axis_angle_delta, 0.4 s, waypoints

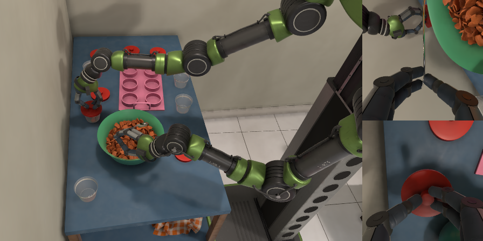R 782 -337 862, 0 0 -100, -98 -18 0, 10, tips 0 -9 144, 12 17 145, -12 18 145. L 669 -82 958, 74 -63 -22, 10 43 -90, 0, tips 0 8 144, 12 -5 146, -12 -5 146. Base. Camera 674 610 1839, -20 -64 -75, -98 18 11

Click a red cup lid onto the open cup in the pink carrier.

right position: -0.2 0.0 -2.0; rotation: 0.93 0.32 0.16 0.3; gripper: 0.0; thumb: 0.0 2.6 -1.6; index: 0.0 -2.2 -0.9; middle: 0.0 -2.2 -0.9
left position: 0.1 0.0 0.0; rotation: 0.22 0.97 -0.06 0.2; thumb: 0.0 -2.3 -1.2; index: 0.0 2.3 -1.4; middle: 0.0 2.5 -1.5
base: 0.0 0.1 0.0
